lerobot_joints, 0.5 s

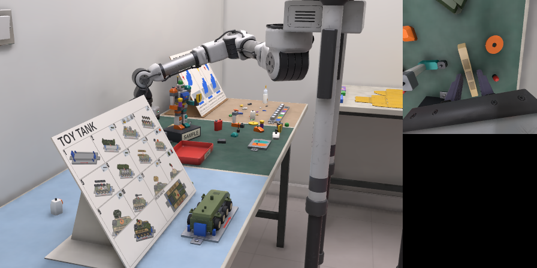R joints 55 94 -108 95 -87 71 -56, 762 -89 19, 1 1 -100, 100 9 1, 33. Torso joints 657. Base. Camera 5 1373 520, 33 -90 -28, -94 -34 1
{"j1.pos": 55.5, "j2.pos": 94.4, "j3.pos": -108.0, "j4.pos": 95.4, "j5.pos": -87.1, "j6.pos": 71.3, "j7.pos": -56.3, "grip.pos": 30, "t1.pos": 656.6, "forward.pos": 0.0, "left.pos": 0.0, "turn_left.pos": 0.0}

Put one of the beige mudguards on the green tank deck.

{"j1.pos": 55.5, "j2.pos": 94.3, "j3.pos": -108.1, "j4.pos": 95.4, "j5.pos": -87.2, "j6.pos": 71.2, "j7.pos": -56.3, "grip.pos": 13, "t1.pos": 656.6, "forward.pos": -0.1, "left.pos": 0.0, "turn_left.pos": 0.0}
